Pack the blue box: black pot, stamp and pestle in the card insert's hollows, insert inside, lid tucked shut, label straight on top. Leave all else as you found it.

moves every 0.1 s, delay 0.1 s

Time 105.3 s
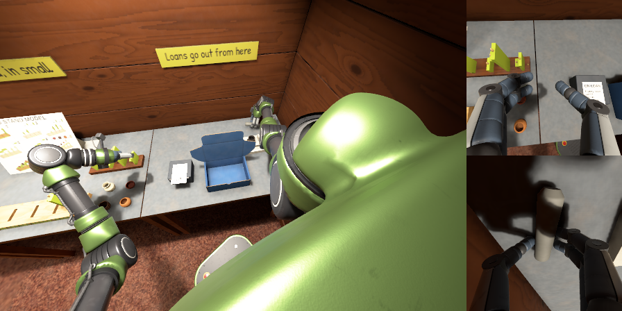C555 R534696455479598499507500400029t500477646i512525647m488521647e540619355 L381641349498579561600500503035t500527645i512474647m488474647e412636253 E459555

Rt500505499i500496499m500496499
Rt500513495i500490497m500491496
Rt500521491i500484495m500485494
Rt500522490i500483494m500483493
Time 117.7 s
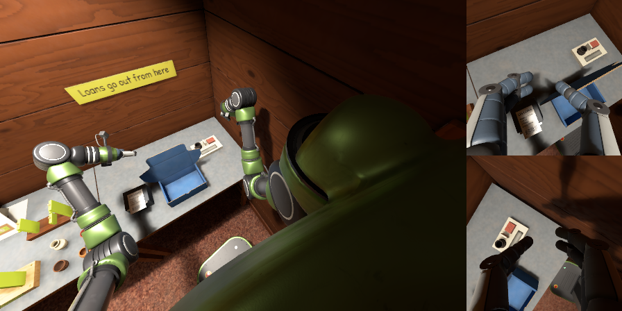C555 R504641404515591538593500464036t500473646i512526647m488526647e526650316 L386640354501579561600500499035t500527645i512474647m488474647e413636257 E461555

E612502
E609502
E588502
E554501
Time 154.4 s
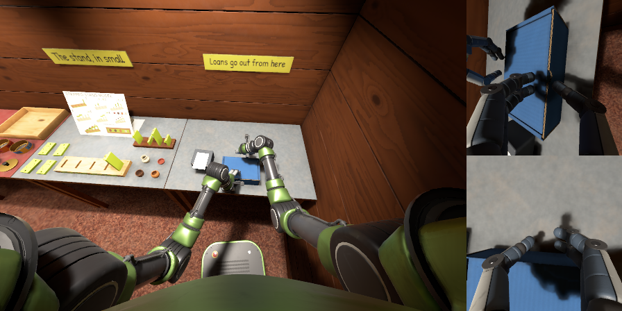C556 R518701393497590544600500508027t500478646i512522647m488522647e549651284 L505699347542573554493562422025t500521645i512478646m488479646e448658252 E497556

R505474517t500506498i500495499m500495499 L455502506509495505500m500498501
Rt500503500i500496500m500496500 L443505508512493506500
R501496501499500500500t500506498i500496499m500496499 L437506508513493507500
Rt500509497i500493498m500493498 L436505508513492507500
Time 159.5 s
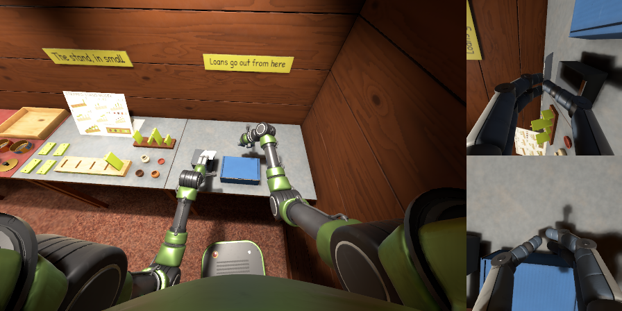C556 R519691399497593538600499509006t500488645i512511647m488511647e548646294 L465681367511532594496595468000t500505645i512492646m488493647e442658236 E497556

L563497492504499500500
L562498491503499499500
L562498490503500499500
L561498491503500499500
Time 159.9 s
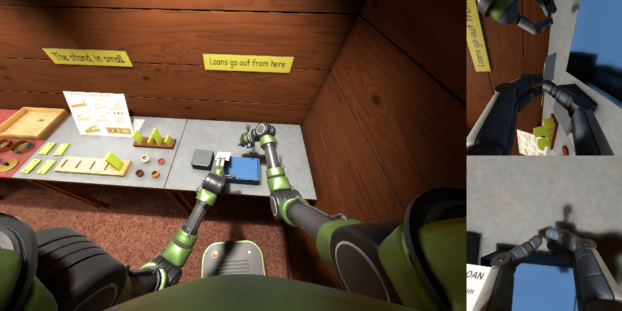C556 R519691399497593538600499509006t500488645i512511647m488511647e548646294 L487681364509527596497596473000t500505645i512492646m488493647e442658240 E497556

L554498492503500500500
L544498494
L526498496501500500500t500490495i500511495
L511499497
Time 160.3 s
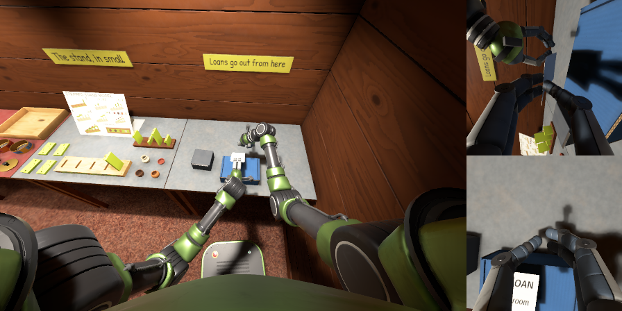C556 R519691399497593538600499509006t500488645i512511647m488511647e548646294 L507680361509524597497597476000t500505645i512492646m488493647e446658246 E497556

hold
hold
hold
hold
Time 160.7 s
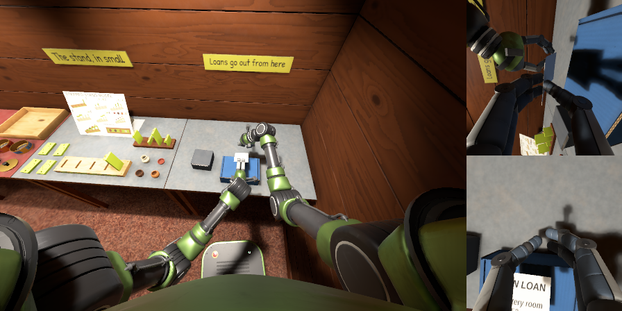C556 R519691399497593538600499509006t500488645i512511647m488511647e548646294 L510680361509524597497597476000t500505645i512492646m488493647e448658247 E497556

hold
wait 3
L499505499
R498499497500499500500 L499510499499500500500
R494499487500498500500 L499515498497500500500
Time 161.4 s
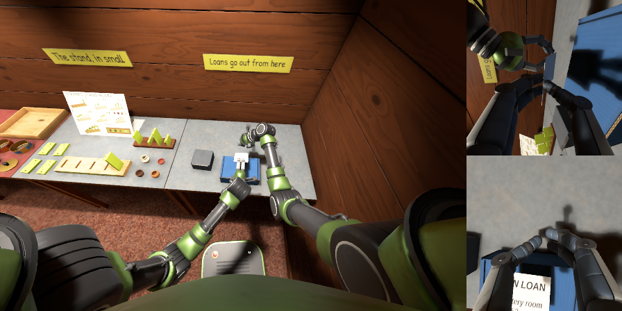C556 R519691399497593538600499509006t500488645i512511647m488511647e548646294 L510680361509524597497597476000t500505645i512492646m488493647e448658247 E497556

R488499475500497500500 L500516497496500500500
R482500462500497500500 L500516496496500500500
R479500456500496501500 L499515494495500500500
R480504458500496501500 L499514493494500500500
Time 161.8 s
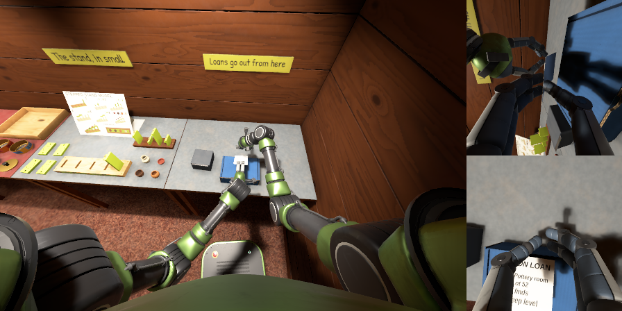C556 R516691392496593538599499512006t500488645i512511647m488511647e548649288 L510686360509528596497596472000t500505645i512492646m488493647e448658247 E497556

R484507467500496500500 L499514492492500501500
R489511478 L500514493490500501500
R493512486 L500513494488500501500
R496513491 L499511495488500501500
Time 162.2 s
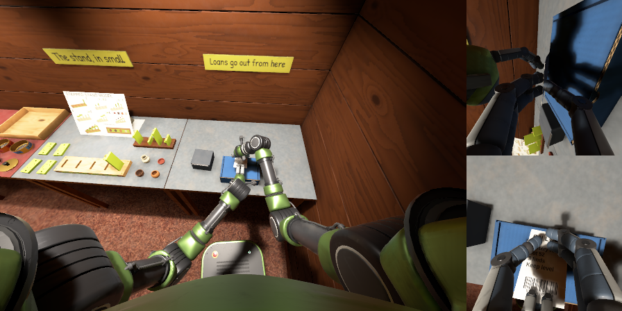C556 R510693380494592538599500516006t500488645i512511647m488511647e547653278 L509692358508537593496593464000t500505645i512492646m488493647e448658248 E497556

R498514494 L499508495489500501500
R499512497 L499505496493500501500
R500510498
hold
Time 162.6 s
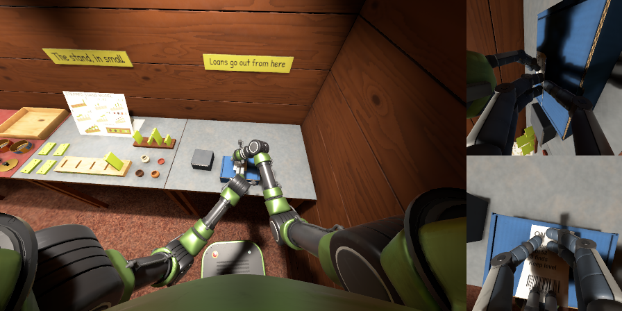C556 R508698378494593537599500517006t500488645i512511647m488511646e547654275 L509696356508549587495587452000t500505645i512493646m488493647e450658250 E497556

R500507498499499501500
hold
R499505499
Rm500503503
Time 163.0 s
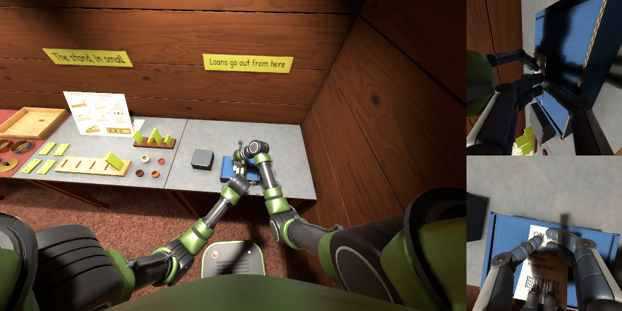C556 R509699378493593537598500517005t500488645i512511647m488509645e548654276 L509696357508549587495587451000t500505645i512493646m488493647e450658251 E497556

Lt500493497i500509496m500509496
L500498500t500498499i500503499m500503499
Rm500504503 Lt500501500i500499500m500499500
Rm500504503 L500497499t500502500i500498500m500498500
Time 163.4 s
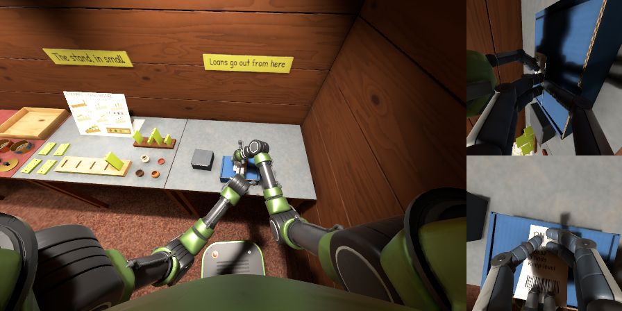C556 R508699378493593537598500517005t500488645i512511647m488510645e547654276 L509696357508549587495587451000t500506645i512493646m488493647e450658251 E497556

L500498498t500503500i500496500m500496500
Rm500504504 L500498497t500504500i500495500m500495500
Rm500505504 L500498496t500509500i500493500m500493500
R499506499500500500500 L499498496t500509499i500495500
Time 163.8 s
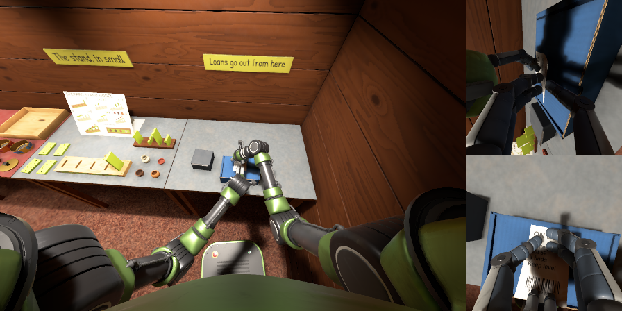C556 R508699378493593537598500517005t500488645i512511647m488510646e547654276 L509695357508549587495587451003t500510646i512489646m488490647e450658251 E497556

L499499495t500508499
Rm500506504 L499499495499500500500
L499499494
R499506499m500507504 L499499494t500498498
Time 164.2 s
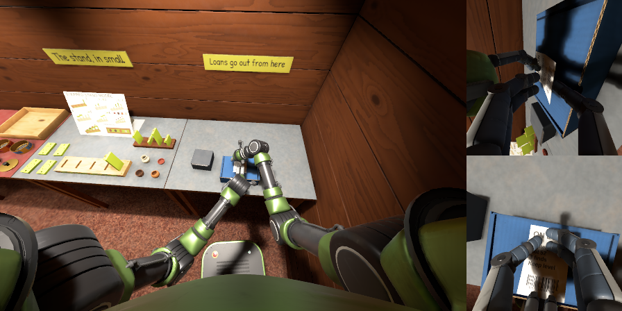C556 R508698378494593537598500517005t500488645i512511647m488509646e547654276 L509695356508549587495587451019t500521646i512485646m488485647e450658250 E497556

Lt500497498
Rm500508504 L499500494t500496498
L499499493t500496498
Lt500496499
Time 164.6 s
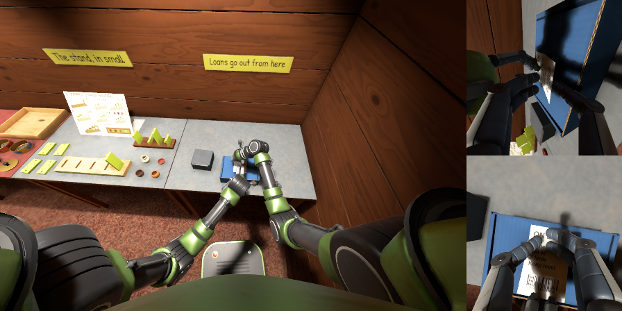C556 R508698378494593537598500517005t500488645i512511647m488509646e547654276 L509695355508549587495587451019t500520645i512485646m488484647e450658250 E497556

Rm500508504 L499499493t500495499
Rm500509504 Lt500498500
L499500498t500500501
hold
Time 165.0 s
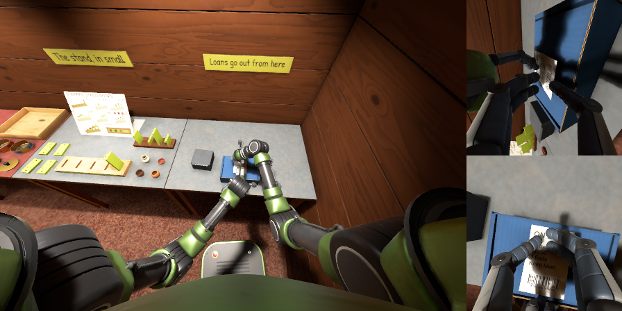C556 R508698378494593537598500517006t500488645i512511647m488510646e547654277 L509695354508550586495587451014t500516644i512485646m488484647e449658250 E497556

L499500498
Rm500509504 L500500498
L500500498
L500500498
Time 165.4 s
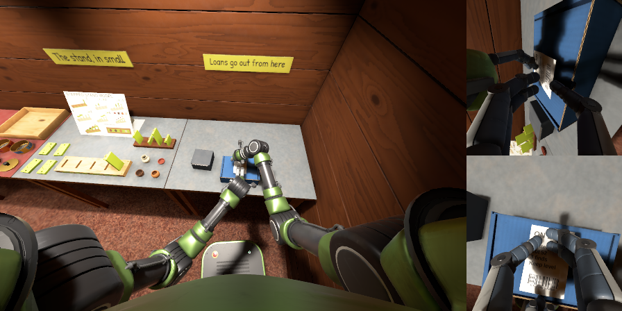C556 R508698378494593537598500517006t500488645i512511647m488510646e547654277 L509695353508550586495587450015t500517645i512485646m488484647e449658249 E497556

L500500498
L500500498
Rm500510504 L499500498
hold
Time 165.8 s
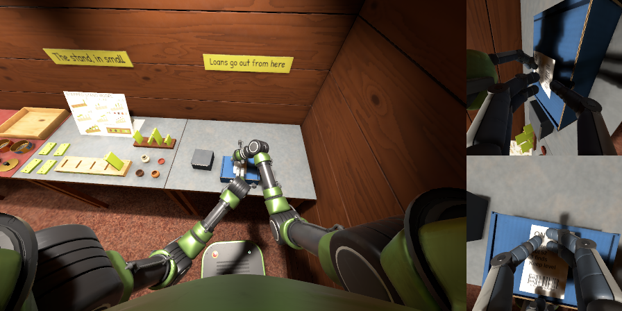C556 R508698378494593537598500517006t500488645i512511647m488510646e547654277 L509695353508550586495587450015t500517645i512485646m488484647e448658249 E497556

hold
hold
L500500498
Rm500510504 L500500496
L500499494
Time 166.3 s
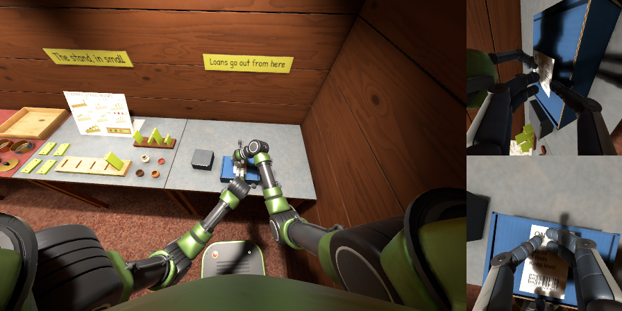C556 R508698378494593537598500517006t500488645i512511647m488510646e547654277 L509695352508550586495587450015t500517645i512485646m488484647e448658249 E497556

L499499491
R501501499 L497499487
R501496499m500511504 L495498482
R501490498 L490493476
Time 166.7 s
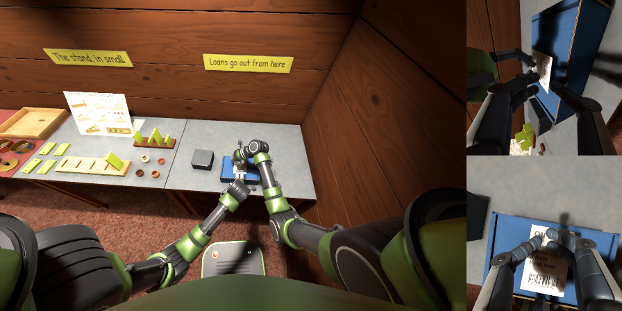C556 R508698378493593537598500517006t500488645i512511647m488511647e547654276 L508695348508550586495587450015t500517645i512485646m488484647e447658247 E497556

R500486495 L483488471
R499487483m500498499 L473483470
R497493473m500492497 L465480472
R497503475m500491497 L459478477
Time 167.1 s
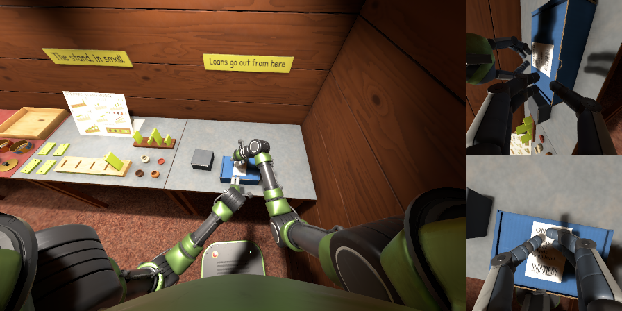C556 R508694374493593537598500517010t500488645i512511647m488519650e548655274 L501690338508550586495587450015t500517645i512485646m488484647e439658238 E497556

R498509485 L458477483
R500514494m500497499 L459480490
R500515498 L464485495
R500511499 L476492498
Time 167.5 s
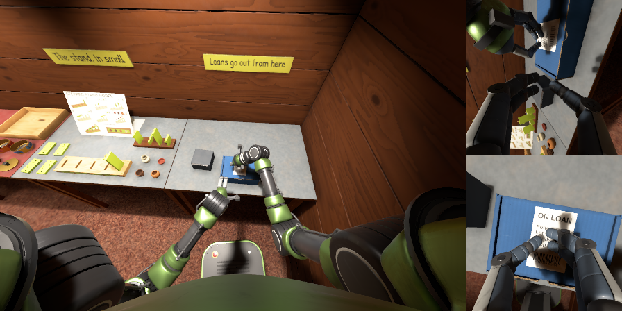C556 R508698369493593537598500517006t500488645i512511647m488512647e549656269 L486683333508550586495587450015t500517645i512485646m488484647e431656228 E497556

R500504499
R500499498
R500494498
R500488498
